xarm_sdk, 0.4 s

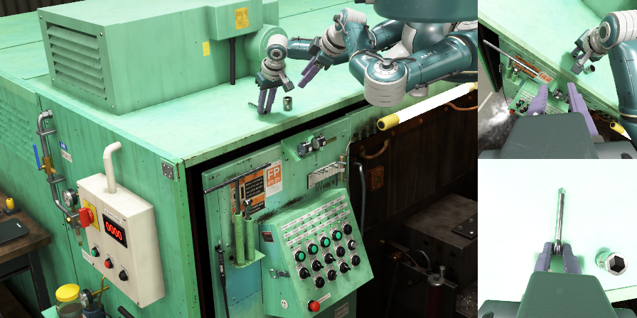R 509 -222 1572, 22 -36 -91, -85 -53 0, 17. L 387 -10 1731, 47 -53 -71, -22 -85 48, 30. Camera 390 1493 2190, 11 -90 -41, -99 -9 -6
right.set_servo_cartesian([508.6, -222.0, 1572.2, 180.0, -24.8, -58.1])
right.set_gripper_position(178)
left.set_servo_cartesian([387.2, -10.0, 1731.2, 145.8, -30.8, 4.4])
left.set_gripper_position(319)

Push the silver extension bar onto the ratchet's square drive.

right.set_servo_cartesian([527.9, -227.2, 1596.6, 184.7, -25.5, -55.2])
right.set_gripper_position(0)
left.set_servo_cartesian([387.1, -10.1, 1731.2, 145.8, -30.8, 4.4])
